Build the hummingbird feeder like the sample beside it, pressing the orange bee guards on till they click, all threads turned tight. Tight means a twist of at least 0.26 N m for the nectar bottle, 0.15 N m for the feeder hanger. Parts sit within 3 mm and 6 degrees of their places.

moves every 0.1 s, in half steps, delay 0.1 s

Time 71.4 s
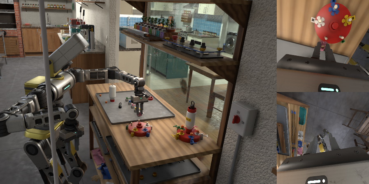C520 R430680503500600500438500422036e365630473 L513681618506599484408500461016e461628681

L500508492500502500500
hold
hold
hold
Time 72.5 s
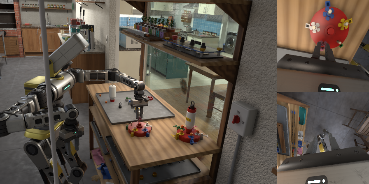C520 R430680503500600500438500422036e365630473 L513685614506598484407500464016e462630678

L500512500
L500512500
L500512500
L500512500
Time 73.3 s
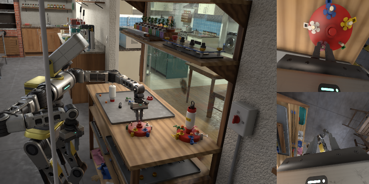C520 R430680503500600500438500422036e365630473 L513690614506598484407500464016e462633678

L500512500
L500512500
L500508500
hold
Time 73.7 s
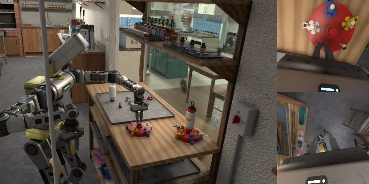C520 R430680503500600500438500422036e365630473 L513692614506598484407500464016e462634677

hold
L500500500500500500512
hold
hold
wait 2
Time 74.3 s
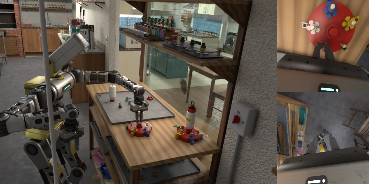C520 R430680503500600500438500422036e365630473 L513693614506598484407500464028e462634677

hold
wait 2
L501474516500496500500
L500450538500492497500
L502454579502484496500
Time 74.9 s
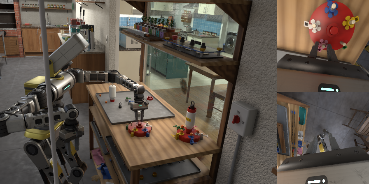C520 R430680503500600500438500422036e365630473 L514689617507598484407500462028e462633678

L503474616503476494503
L505488636505470493500e451486592
L504492639505466493500e448488585
L504496639503462492500e445496579
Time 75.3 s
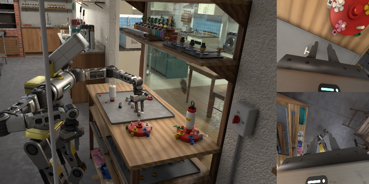C520 R430680503500600500438500422036e365630473 L514684645515598489418506443031e452628699

L504498639503460489500e443500571
L504498639502456487500e436498566
L504500639501454486500
L507498639499454484500
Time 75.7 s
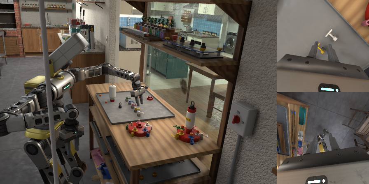C520 R430680503500600500438500422036e365630473 L516683675527596497441513420031e439629714

L506500640498454483500
L504502639498454483500
L504502639495454483500
L506502638494454481500
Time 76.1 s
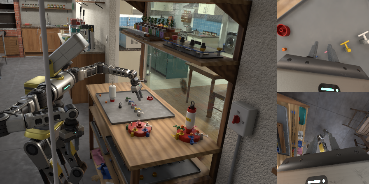C520 R430680503500600500438500422036e365630473 L517683701537593504469517406031e429630721

L504504639493456480500
L504504639493458480500
L504506639491462478500
L504508639493464480500
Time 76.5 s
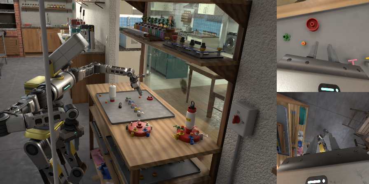C520 R430680503500600500438500422036e365630473 L518684735549586513506511401031e419631726

L503510638493468480500e501500501
L505512633492472483500
L503518629494474484500
L505528601495482488500
